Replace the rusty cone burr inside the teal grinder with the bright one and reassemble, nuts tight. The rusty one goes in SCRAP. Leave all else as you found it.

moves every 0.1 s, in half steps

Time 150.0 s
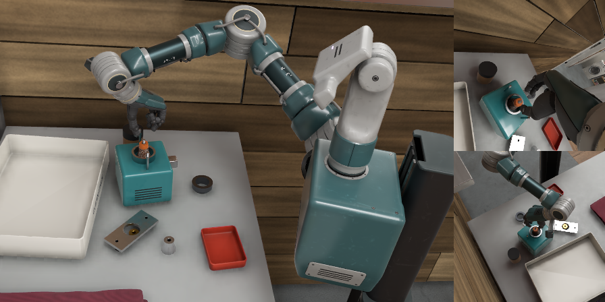C537 R466688520500600501569499572031t515523625i524570625m506570625r490540567l479539559e522624533

R501506499500498500500
hold
hold
R503500497
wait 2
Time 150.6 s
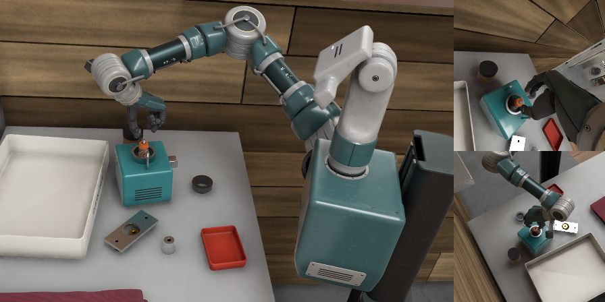C537 R466688521500600501569499573031t515523625i524570625m506570625r490540567l479539559e522625533

R503504497
R506510497
R506524497
R503534497
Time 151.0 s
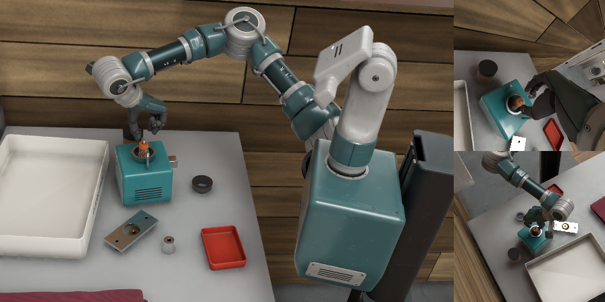C537 R467690521500600501569499573031t515523625i524570625m506570625r490540567l479539559e522626534

R503540497
R503534497t500505499i500498500m500498500
R503522497t500507499i500496500m500496500
R501510499
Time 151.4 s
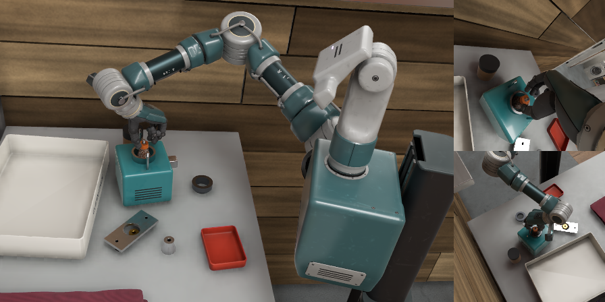C537 R467697520500600501569499573026t515527624i524568625m506568625r490540567l479539559e521629534

R501502499t500499500i500496500m500496500
Ri500496500m500496500
Rt500499500i500496500m500496500
Ri500496500m500496500
